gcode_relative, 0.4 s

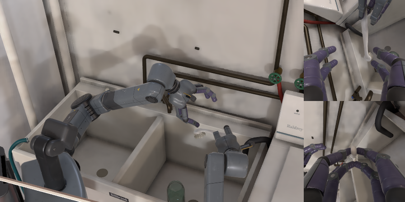R 716 183 475, 27 87 -42, 17 -47 -87, 8, tips 22 -14 174, 22 13 174, -22 6 175, -22 -6 175. L 678 312 533, 62 -5 -79, -75 -33 -57, 103, tips 22 61 176, 22 -61 176, -22 -61 176, -22 61 176. Camera 119 -934 1699, 21 75 -63, 95 -32 -6

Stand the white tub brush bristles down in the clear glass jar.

T1 G91 G1 X-44.4 Y25.5 Z-26.9 A-12.8 B-7.3 C6.2 S0.0
T2 G91 G1 X-34.8 Y46.7 Z65.1 A6.3 B-2.5 C-9.4 S103.8
